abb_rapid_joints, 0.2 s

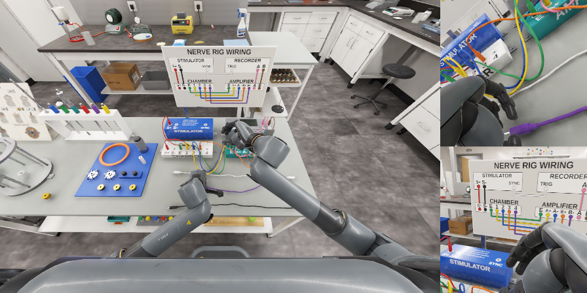R joints 9 37 -40 128 3 -47 77, 525 -21 213, 25 62 -75, 96 -5 28, 27, tips 17 25 123, 25 69 124, 6 69 124, -13 40 67. L joints -5 27 -52 116 -20 -74 64, 410 79 8, -1 0 -100, -100 -9 1, 9, tips 17 -28 107, 26 -64 109, 6 -43 75, -13 -40 66. Torso joints 714. Base. Head 0 52. Camera 125 0 662, 62 0 -79, 0 -100 0
T_ROB_R: MoveAbsJ [8.8,37.4,-40.3,127.6,2.8,-47.3,76.7], vmax, fine, tool0;
T_ROB_R: g_MoveTo 27.2;
T_ROB_R: Set_thumb [16.7,25.1,123.4];
T_ROB_R: Set_index [25.5,68.6,124.4];
T_ROB_R: Set_middle [5.6,68.9,124.4];
T_ROB_R: Set_ring [-13.1,40.4,66.8];
T_ROB_L: MoveAbsJ [-4.9,26.6,-52.1,116.4,-20.2,-74.2,63.8], vmax, fine, tool0;
T_ROB_L: g_MoveTo 9.1;
T_ROB_L: Set_thumb [17.4,-28.1,107.2];
T_ROB_L: Set_index [25.5,-64.1,108.9];
T_ROB_L: Set_middle [5.6,-43.4,74.9];
T_ROB_L: Set_ring [-13.1,-40.0,66.5];
Set_torso [713.9];
Set_base [0.0,0.0,0.0];
Set_head [0.0,51.9];

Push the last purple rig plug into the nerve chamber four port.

T_ROB_R: Set_thumb [16.6,25.2,123.4];
T_ROB_R: Set_index [25.4,68.9,124.4];
T_ROB_R: Set_middle [5.6,68.5,124.7];
T_ROB_R: Set_ring [-13.1,40.4,66.7];
T_ROB_L: MoveAbsJ [-5.1,26.6,-52.2,115.5,-20.6,-73.2,64.2], vmax, fine, tool0;
T_ROB_L: g_MoveTo 9.0;
T_ROB_L: Set_thumb [17.3,-28.3,107.2];
T_ROB_L: Set_index [25.6,-63.9,108.9];
T_ROB_L: Set_middle [5.6,-43.4,75.0];
T_ROB_L: Set_ring [-13.1,-40.0,66.6];
